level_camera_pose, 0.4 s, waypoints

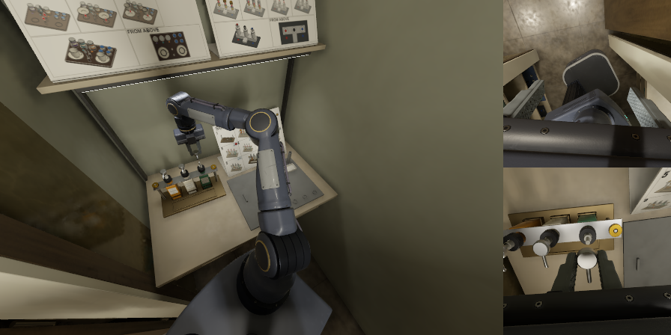R -251 514 552, -1 100 0, 92 1 40, 26. L -411 389 -215, 0 100 0, -19 0 98, 110. Base. Head -45 48. Camera 779, 0 75 66, 100 0 0
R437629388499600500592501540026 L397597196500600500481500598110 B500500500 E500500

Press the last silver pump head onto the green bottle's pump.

R438638388500600499592500540001
